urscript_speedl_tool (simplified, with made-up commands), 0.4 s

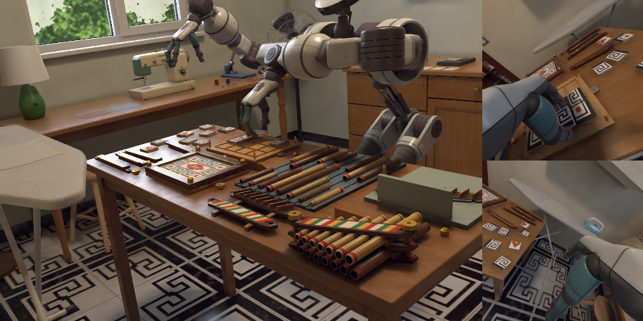R -258 202 2101, 0 100 0, -83 0 -56, 119, tips 21 -14 152, 30 130 154, 6 130 155. L 13 411 1603, -1 100 0, 75 0 67, 46, tips 21 -25 153, 30 -90 154, 6 -91 154. Base. Camera 1265, -3 31 95, 99 10 0

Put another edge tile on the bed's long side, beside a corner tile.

right: speedl(in_tool([0.000, 0.000, 0.000, 0.00, 0.00, 0.00]), a=5)
right: rq_move(0)
right: set_thumb([0.000, 0.000, 0.000])
right: set_index([0.000, 0.000, 0.000])
right: set_middle([0.000, 0.000, 0.000])
left: speedl(in_tool([0.000, -0.002, 0.018, 0.00, 0.00, 0.08]), a=5)
left: rq_move(189)
left: set_thumb([0.000, 0.000, 0.000])
left: set_index([0.000, 0.000, 0.000])
left: set_middle([0.000, 0.000, 0.000])
set_base([0.000, 0.000, 0.000])
